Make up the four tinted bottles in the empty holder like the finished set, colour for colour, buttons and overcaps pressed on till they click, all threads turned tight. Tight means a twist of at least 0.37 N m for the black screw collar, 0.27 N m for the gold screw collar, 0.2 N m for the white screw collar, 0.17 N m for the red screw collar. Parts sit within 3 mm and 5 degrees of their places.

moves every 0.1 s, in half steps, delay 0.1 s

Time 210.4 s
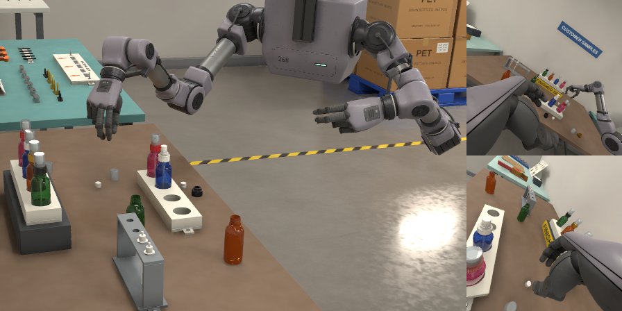C521 R425664709500600499478499403038t515521624i523573625m505573625r489540566l473537559e471659786 L567639695427534560563500577062t515492624i524414626m505415625r489460566l473463559e656666745

R409546539500512500500
R411548537500510500500
R411550537499510501500
R414554537500512503500
R419554534501510501500
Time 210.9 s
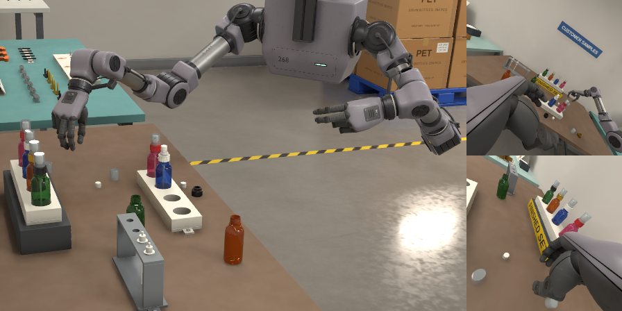C521 R400677719501600499468500405038t515521624i523573625m505573625r489540566l473537559e458657796 L567639695427534560563500577062t515492624i524414626m505415625r489460566l473463559e656666745

R433548528500508500500
R444540522499508501500
R465528514
R481516509
R493506502
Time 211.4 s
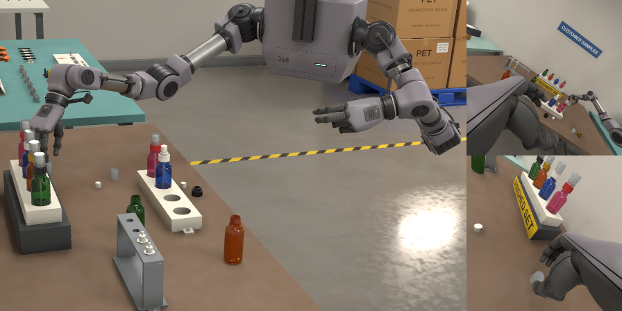C521 R383689726501600500461500408038t515521624i523573625m505573625r489540566l473537559e453652799 L567639695427534560563500577062t515492624i524414626m505415625r489460566l473463559e656666745

hold
hold
hold
hold
R500508500
